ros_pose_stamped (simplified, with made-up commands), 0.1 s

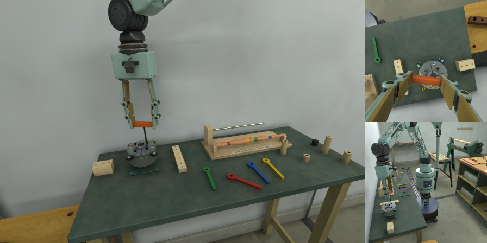R 727 -522 1070, 1 0 -100, 94 -34 1, 73. Base. Camera 699 93 1325, -17 -90 -40, -98 21 -4
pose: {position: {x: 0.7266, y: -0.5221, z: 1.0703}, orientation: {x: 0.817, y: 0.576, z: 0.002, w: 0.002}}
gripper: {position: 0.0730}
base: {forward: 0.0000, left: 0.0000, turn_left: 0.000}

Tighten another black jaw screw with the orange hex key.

pose: {position: {x: 0.7266, y: -0.5221, z: 1.0693}, orientation: {x: 0.907, y: 0.421, z: 0.002, w: 0.002}}
gripper: {position: 0.0635}
